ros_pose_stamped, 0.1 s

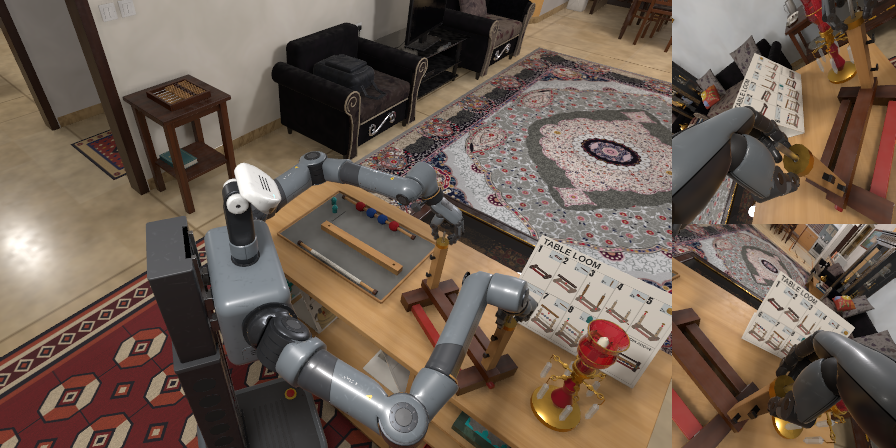R 661 -261 291, -1 -1 -100, 95 31 -2, 29, tips 18 25 123, 25 68 124, 6 72 124, -14 43 56. L 657 63 294, 0 1 -100, -82 57 1, 25, tips 17 -26 124, 26 -70 125, 6 -65 123, -14 -43 56. Base. Camera 4 -766 1223, 25 70 -66, 95 -32 2
right_pose: {position: {x: 0.6606, y: -0.2607, z: 0.2910}, orientation: {x: -0.588, y: -0.809, z: 0.007, w: 0.004}}
right_gripper: {position: 0.0290}
right_thumb: {thumb_x: 0.0176, thumb_y: 0.0245, thumb_z: 0.1233}
right_index: {index_x: 0.0254, index_y: 0.0679, index_z: 0.1241}
right_middle: {middle_x: 0.0056, middle_y: 0.0723, middle_z: 0.1243}
right_ring: {ring_x: -0.0136, ring_y: 0.0431, ring_z: 0.0561}
left_pose: {position: {x: 0.6566, y: 0.0629, z: 0.2937}, orientation: {x: -0.465, y: 0.885, z: 0.006, w: 0.002}}
left_gripper: {position: 0.0254}
left_thumb: {thumb_x: 0.0169, thumb_y: -0.0257, thumb_z: 0.1236}
left_index: {index_x: 0.0256, index_y: -0.0702, index_z: 0.1246}
left_middle: {middle_x: 0.0056, middle_y: -0.0649, middle_z: 0.1231}
left_ring: {ring_x: -0.0136, ring_y: -0.0433, ring_z: 0.0561}
base: {forward: 0.0000, left: 0.0000, turn_left: 0.000}

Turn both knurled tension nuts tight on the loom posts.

right_pose: {position: {x: 0.6603, y: -0.2614, z: 0.2911}, orientation: {x: -0.626, y: -0.780, z: 0.007, w: 0.004}}
right_gripper: {position: 0.0141}
right_thumb: {thumb_x: 0.0218, thumb_y: 0.0485, thumb_z: 0.1164}
right_index: {index_x: 0.0244, index_y: 0.0590, index_z: 0.1218}
right_middle: {middle_x: 0.0056, middle_y: 0.0573, middle_z: 0.1195}
right_ring: {ring_x: -0.0135, ring_y: 0.0432, ring_z: 0.0560}
left_pose: {position: {x: 0.6557, y: 0.0613, z: 0.2947}, orientation: {x: -0.422, y: 0.907, z: 0.006, w: 0.002}}
left_gripper: {position: 0.0090}
left_thumb: {thumb_x: 0.0199, thumb_y: -0.0387, thumb_z: 0.1206}
left_index: {index_x: 0.0246, index_y: -0.0602, index_z: 0.1226}
left_middle: {middle_x: 0.0056, middle_y: -0.0619, middle_z: 0.1221}
left_ring: {ring_x: -0.0134, ring_y: -0.0434, ring_z: 0.0561}
